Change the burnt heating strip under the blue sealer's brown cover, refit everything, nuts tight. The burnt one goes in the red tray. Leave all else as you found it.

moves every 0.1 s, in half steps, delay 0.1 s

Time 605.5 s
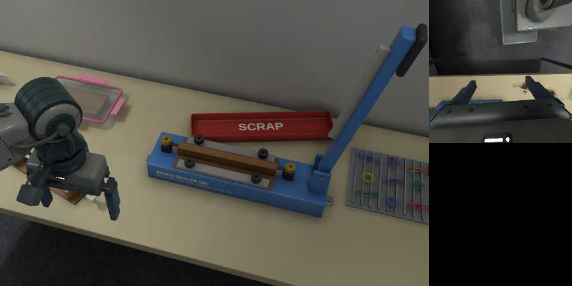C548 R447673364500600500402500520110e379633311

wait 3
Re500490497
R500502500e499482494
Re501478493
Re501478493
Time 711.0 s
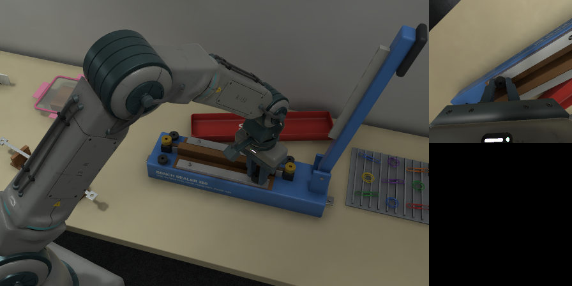C548 R529721418500600501421500562024e474607373

R495500496497388501500e523506469
R497500497496388500500
R497500497496388500500
R498500495497388501500
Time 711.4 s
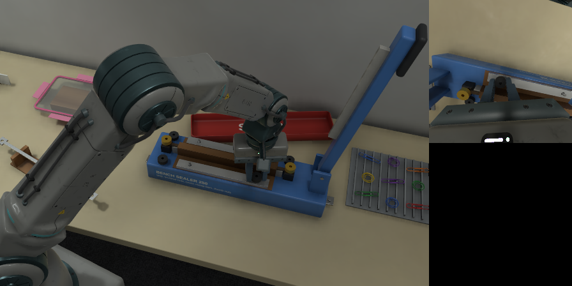C548 R528721418500600501401500484024e478609367

R498500495497388501500
R500500496497388501500
R500500496497388501500e527518466
R499500497497388501500
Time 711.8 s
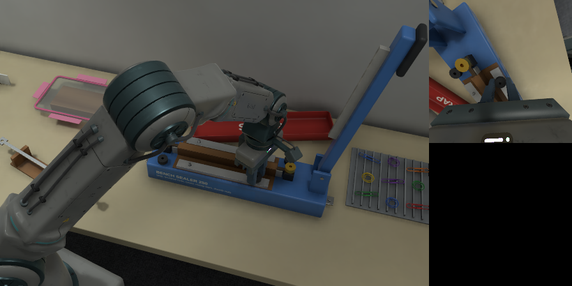C548 R528721418500600501444501417024e482611361

R501500498497388501500
R501500498497388501500
R501500498497388501500
R501500498497396501500
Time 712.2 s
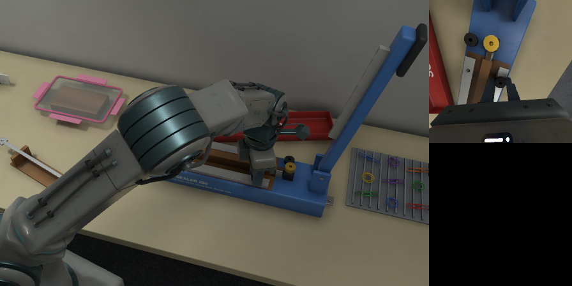C548 R528721417500600501523501403024e488615354

R500500500498434499500
R500500500498474499500
hold
hold
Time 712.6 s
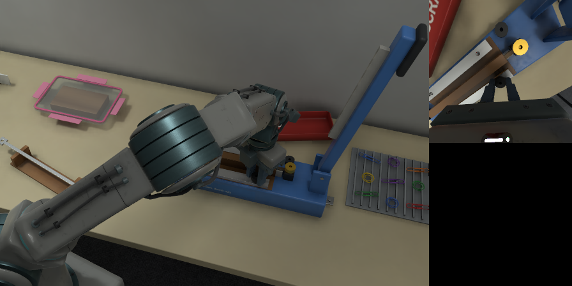C548 R528720417500600500567501426024e491617350

R500500500498500499510
R500500500498500499506
hold
hold
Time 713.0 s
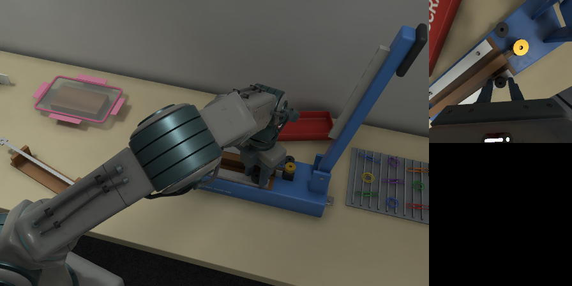C548 R528720417500600500568500426034e491617350

R500500500500508500500
R500500500500546500500
R499500502501588498500
R499500502501608498500
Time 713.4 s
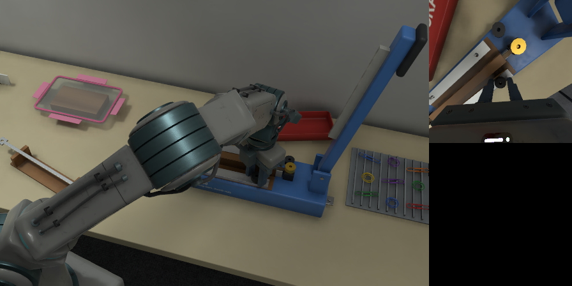C548 R528721417500600500557500418030e490617352

R500498500503612499500e480482524
R503498499503612499500
R500500500500612500500
R499500502500612500500
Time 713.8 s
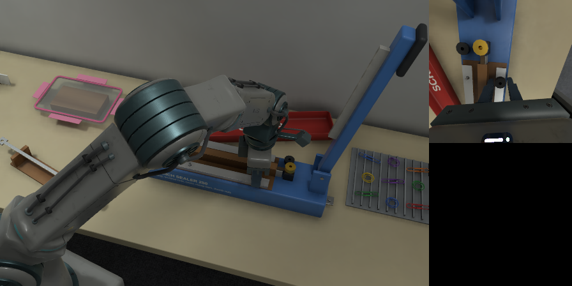C548 R528721417500600500480500402030e485612357

R500498500501612498500
R501498498501612498500
R500500500503612499500
R500500500502612501500
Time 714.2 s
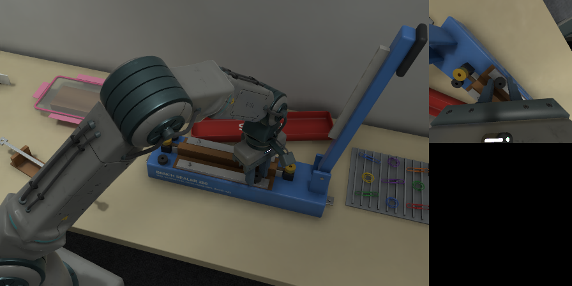C548 R528721417500600500414500448030e480609364

R500498500500612500500
R500500500500612500500
R500500500501612498500
R500500500503612499500
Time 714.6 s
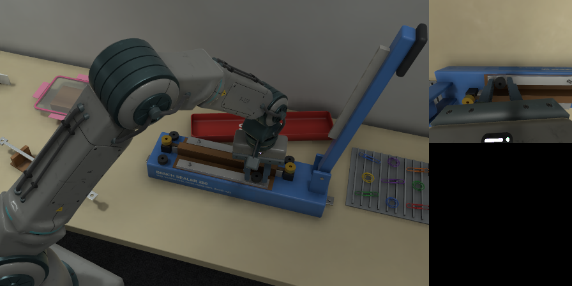C548 R528721417500600500404500528030e476608371

R500498500502612501500
R500500500502612501500
R500500500500612500500e485500524
R500500500500612500500
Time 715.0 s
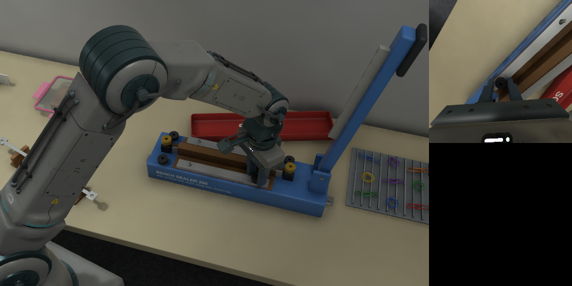C548 R528721417500600500455500589030e471607377

R500500500500612500500
R500500500503612499500
R500500500503612499500
R500500500500612500500
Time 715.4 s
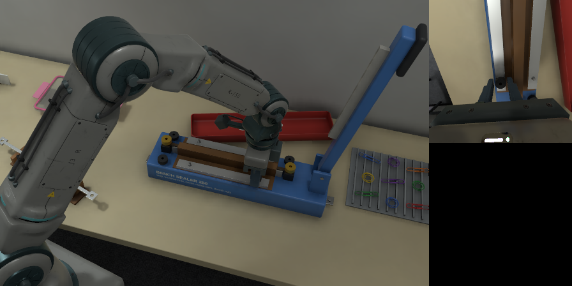C548 R528721417500600500536500593030e468607382

R499500502500612500500
R499500502500612500500
R499500497502612501500
R501500498502612501500
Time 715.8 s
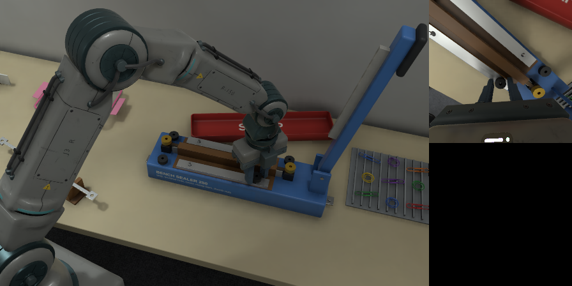C548 R528721417500600500593500537030e463608389

R500500500500610500500
R499500502500610500500
R500500500500612500500e484510526
R501500498500612500500
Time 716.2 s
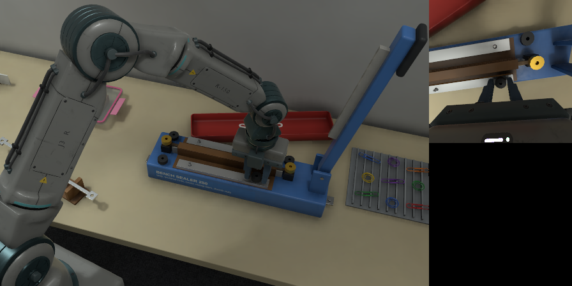C548 R528721417500600500594500467030e460610396

R500500500501604498500
R499500502501566498500
R500500500500526500500
hold
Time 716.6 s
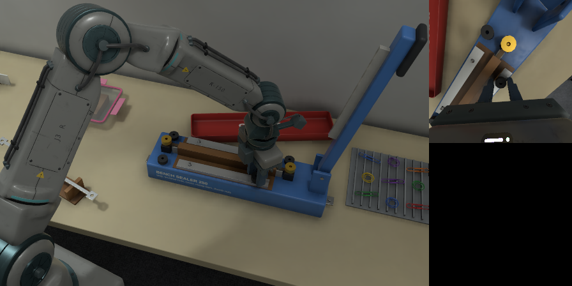C548 R528721417500600500543500410030e456612401

hold
R499500502500498500470
hold
R500500500
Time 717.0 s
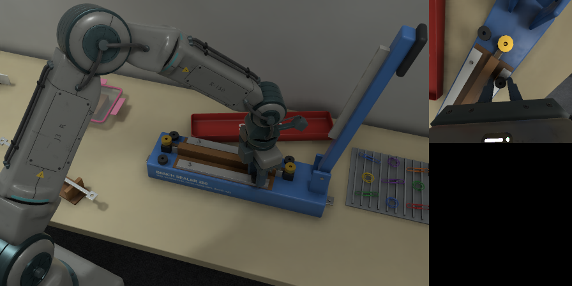C548 R528721417500600500541500409030e456613401

hold
R500500500500492500500
R500500500500454500500
R500500500500414500500
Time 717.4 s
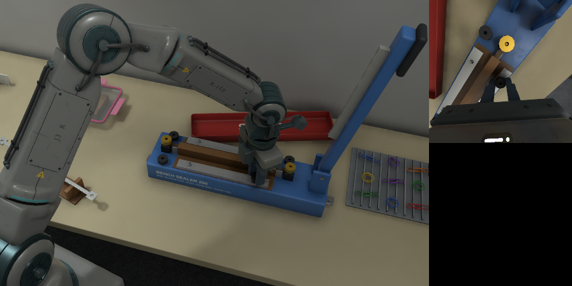C548 R528721417500600500546500411024e457613401

R500500500498392499500
R500500500498388499500
R500500500498388499500
R500500500498388499500
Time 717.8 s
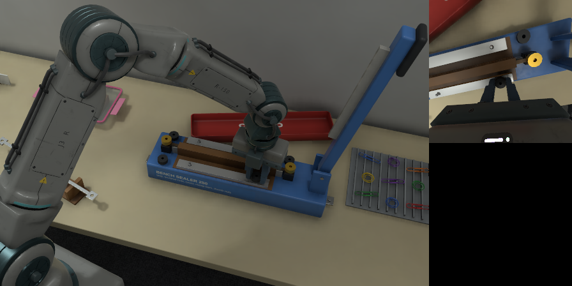C548 R528721417500600500595500469024e460610395

R500500500498388499500
R500500500498388499500
R500500500500388500500
R500500500500388500500
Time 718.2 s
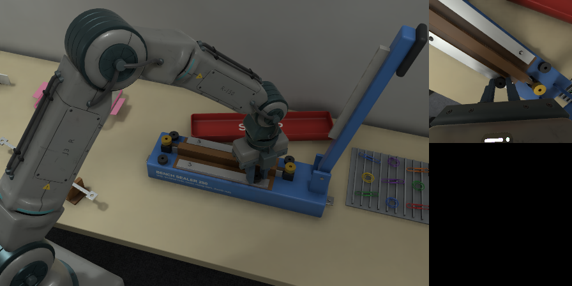C548 R528721417500600500587500549024e464608389

R500500500498388499500e522494466
R500500500498388499500
R500500500499388502500
R500500500497388501500
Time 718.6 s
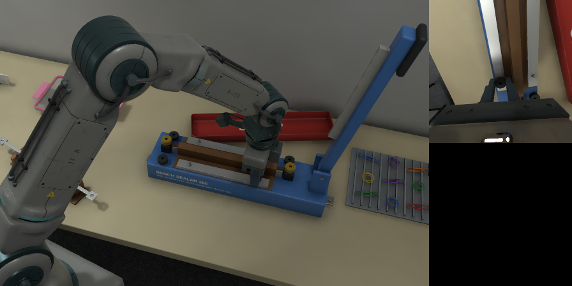C548 R528721417500600500523500597024e468607382

R498500499498388499500
R498500499497388501500
R498500499497388501500
R499500497497388501500
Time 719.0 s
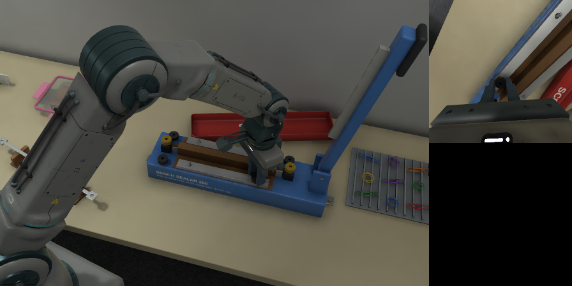C548 R528721417500600501444499583024e472607376

R499500497498388499500
R501500498498388499500
R501500498496386498500
R501500498496388498500
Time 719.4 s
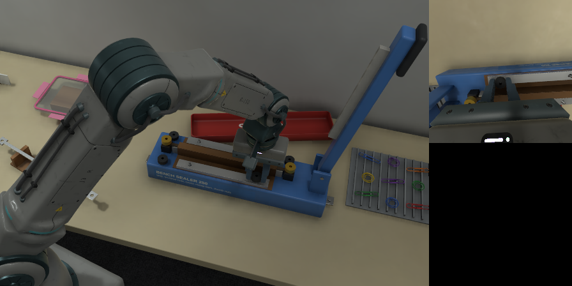C548 R528720417500600501401499515024e476608370

R501500498498388499500e521510468
R501500498498388499500
R501500498498388499500
R501500498498388499500
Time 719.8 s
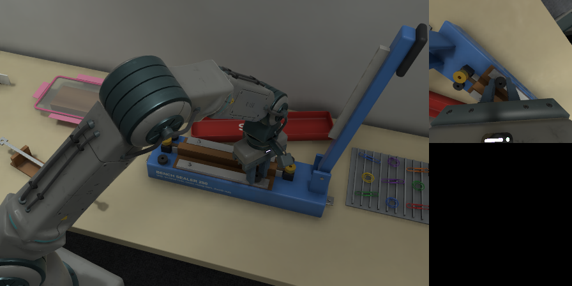C548 R528720417500600500422500437024e480610364

R501500498497388501500
R501500498497388501500
R501500498497388501500e527520466
R501500498497388501500
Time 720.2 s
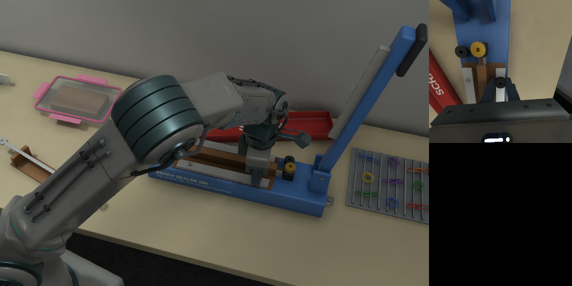C548 R528720417500600500493500400024e485612358

R500502500499388502500
R500500500500396500500
R500494500500434500500
R500486500
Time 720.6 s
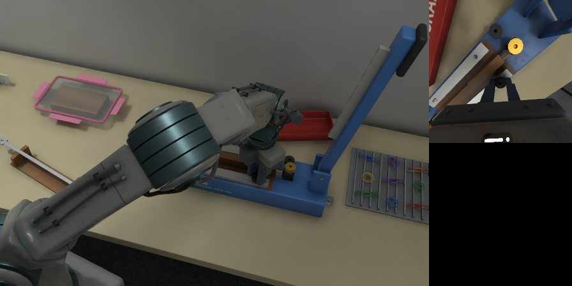C548 R528720417500600500564500423024e490617351

R500488500500496500500
hold
hold
R503492499500514500500
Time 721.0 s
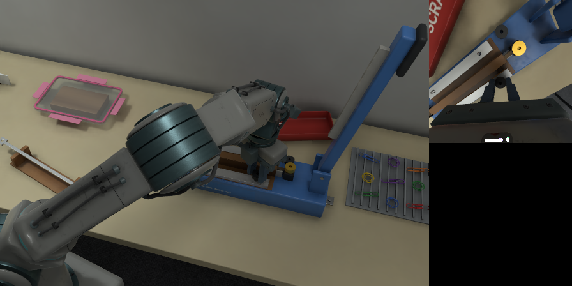C548 R528718417500600500568500426024e490617350

R507484499500530500500
R515484496500560500500
R523492493500590500500
R526496492501606498500
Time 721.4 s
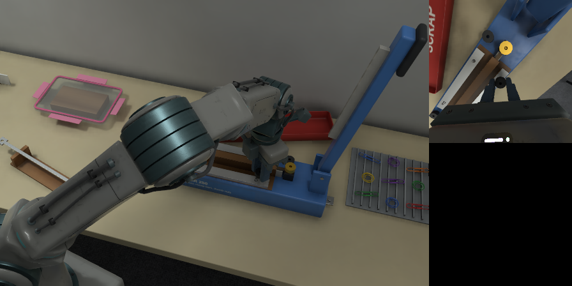C548 R531716417500600500541500409024e488615351

R528498493501610498500
R528498493501610498500
R528500491501612498500
R528498491501612498500e497500521
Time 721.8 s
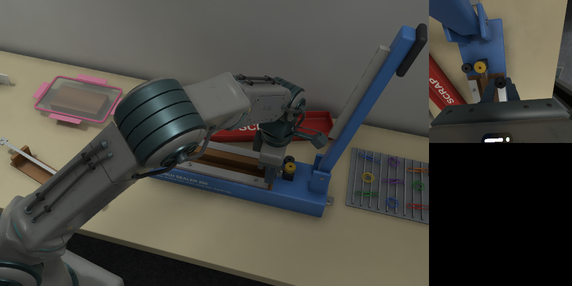C548 R537716415500600500462500407024e485613357

R528498493503610499500e500502520
R528504493502604501500
R523512493500592500500
R515528496501560498500
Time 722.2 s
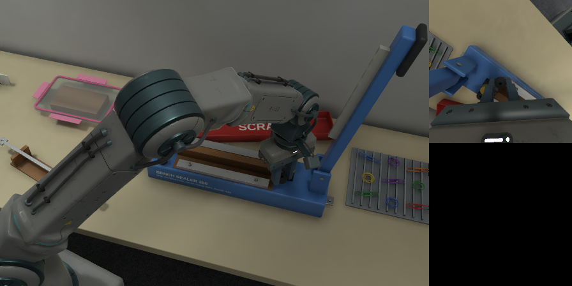C548 R542716413500600500408500461024e485613362

R507540499501528498500
R501536498
R500524500500502500500
R498510499
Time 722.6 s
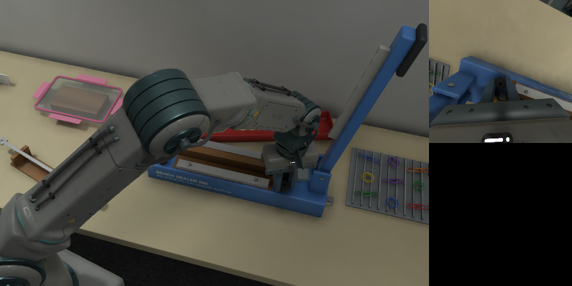C548 R544723413500600500402500481024e487616365

hold
R500502500
hold
R500502500499500502510
R500502500500500500507
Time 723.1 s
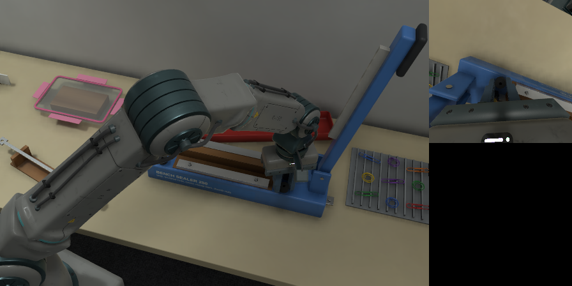C548 R544724413500600500402500481026e487616365

R500498500
R498480499
R498460499500498500500
R494440504500492500500
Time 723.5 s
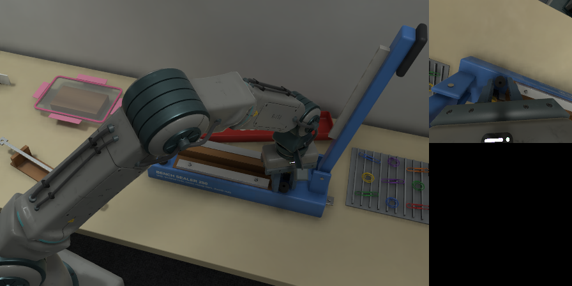C548 R544721413500600500402500481031e486616365

R482432511500482500500
R452450528499454502500
R422478545499424502500
R406496556497408501500
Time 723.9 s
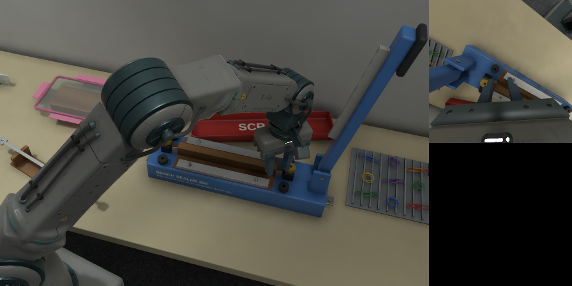C548 R537710417500600500409500458031e481610363

R402500559498402499500
R406506556500406500500
R417510550499418502500e497498503
R446518532499446502500
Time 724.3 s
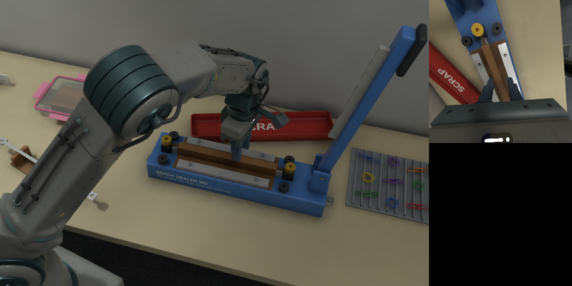C548 R517710429500600500457500410031e476606364

R475524515500474500500
R494516504
R498506499
hold
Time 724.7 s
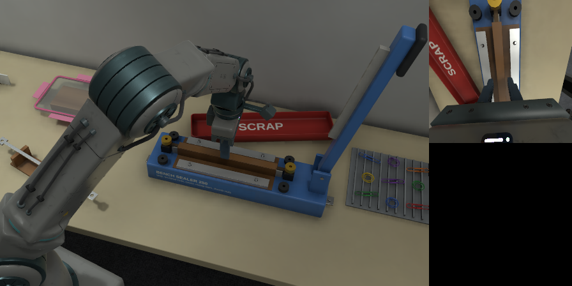C548 R511714432501600500475500403031e477607366

hold
R500508500499500502495
R500518500500502500500
R500526500500502500500
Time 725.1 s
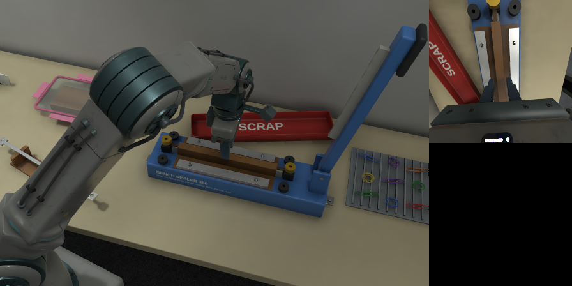C548 R511715432500600500474500403026e477608366

R500530500
R500526500
R501518498
R500508500
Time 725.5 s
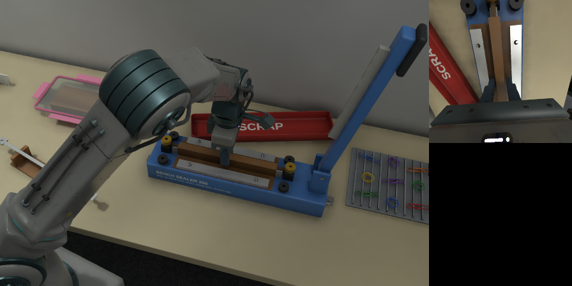C548 R511721432500600500473500404026e480610367

hold
hold
hold
R500498500500500500497
R500500500500500500496
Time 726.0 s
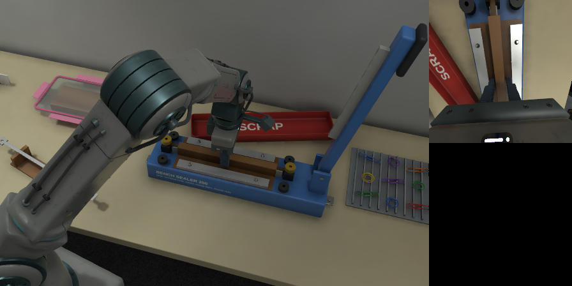C548 R511721432500600500473500404026e480610368

hold
R500500500500500500497
hold
R500498500500500500497
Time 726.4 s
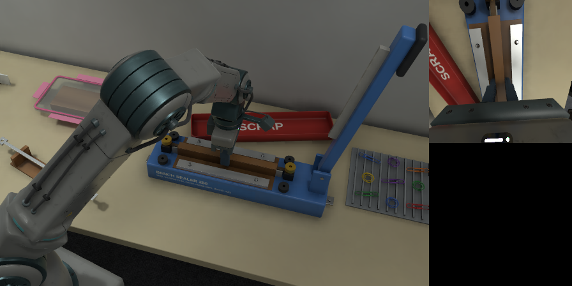C548 R511721432500600500473500404019e480610368

hold
hold
R498498499500500500496
R498498499500500500508
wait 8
R501492498500500500506
R501486498
R500478500
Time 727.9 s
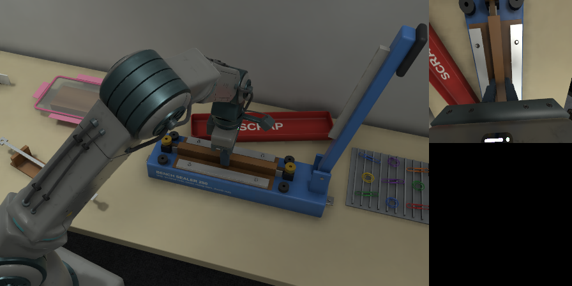C548 R511721431500600500473500404019e480610367

R499474502
R500468500
R501468498
R501472498
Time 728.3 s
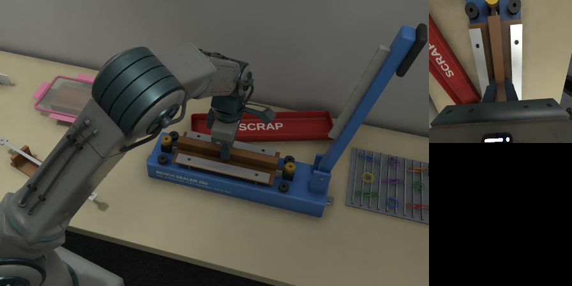C548 R511715432500600500474500404019e478608366

R498482499
R497490501
hold
R500498500
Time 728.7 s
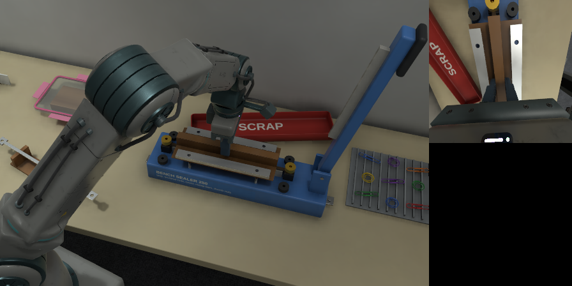C548 R511712432500600500473500404019e476607365

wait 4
R500500500
hold
hold
hold
R498498490
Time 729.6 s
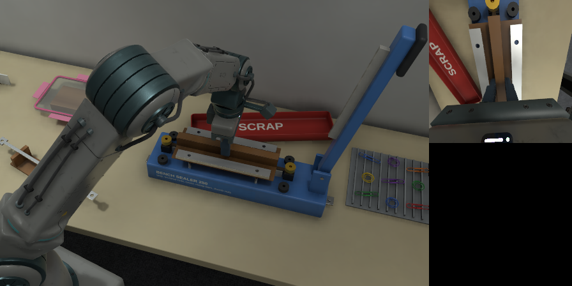C548 R511712432500600500473500404019e476607365

R494498480
R491498463
R488498450
R484498435
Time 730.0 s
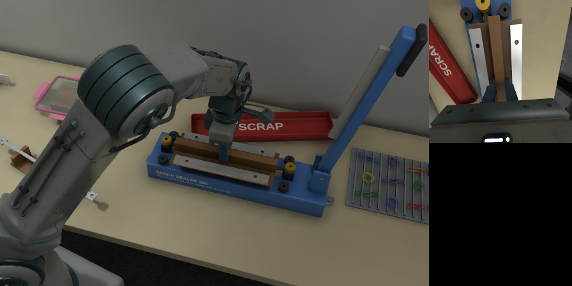C548 R510712426500600500474500404019e475605363

R480498425
R480500420
R481504423
R483512437
